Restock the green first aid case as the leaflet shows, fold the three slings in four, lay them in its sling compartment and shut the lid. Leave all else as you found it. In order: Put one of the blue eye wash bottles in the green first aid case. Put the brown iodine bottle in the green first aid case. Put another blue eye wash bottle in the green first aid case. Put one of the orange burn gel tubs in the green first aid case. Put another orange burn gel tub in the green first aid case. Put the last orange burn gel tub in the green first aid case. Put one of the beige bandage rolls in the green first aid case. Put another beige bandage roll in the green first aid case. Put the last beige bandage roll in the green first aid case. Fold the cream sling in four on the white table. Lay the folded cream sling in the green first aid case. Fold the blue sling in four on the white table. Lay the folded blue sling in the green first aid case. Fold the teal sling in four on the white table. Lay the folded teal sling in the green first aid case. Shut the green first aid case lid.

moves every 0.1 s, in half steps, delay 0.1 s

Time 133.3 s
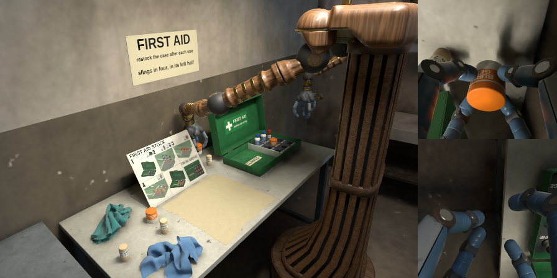C523 R665672743500600500400500496052t500481679i552500679m500552679r483500679e752547722 L471692670519597514402519501048t500534678i532500677m500466678r466501678e506592572

L506452489497504497500t500486494i484500493m498518492r518499492e489478497
L503452489497504497500
L504452490497504494500
L504450490
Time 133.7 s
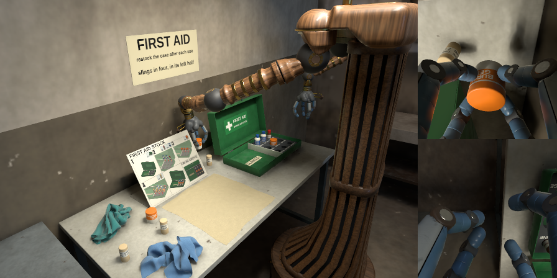C523 R665672743500600500400500496052t500481679i552500679m500552679r483500679e752547721 L472683668520597511402520504048t500533678i532500677m500466678r466501678e503588569

L504452490497502497500
L504454487497504497500
L504452490499504496500
L504452490499504496500e490472504
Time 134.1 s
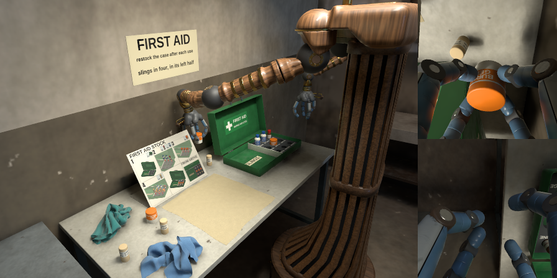C523 R665672743500600500400500496052t500481679i552500679m500552679r483500679e752547722 L473672666523597509403522505048t500533678i532500677m500466678r466500678e501584566

L504452490496504496500
L503456489
L504464490497502497500
L501474493
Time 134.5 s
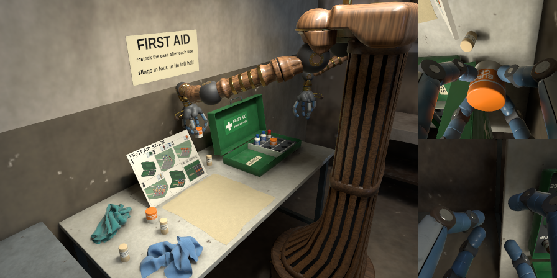C523 R665672743500600500400500496052t500481679i552500679m500552679r483500679e752547722 L474662665525597507403525508048t500533678i532500677m500466678r466500678e498578565

L501482496
hold
hold
hold
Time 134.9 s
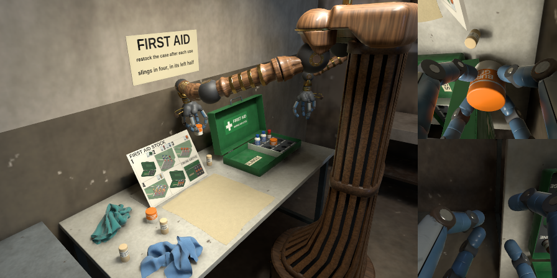C523 R665672743500600500400500496052t500481679i552500679m500552679r483500679e752547722 L474657664526596506404526508048t500533678i532500677m500466678r466501678e498577564

hold
hold
L500500497
hold
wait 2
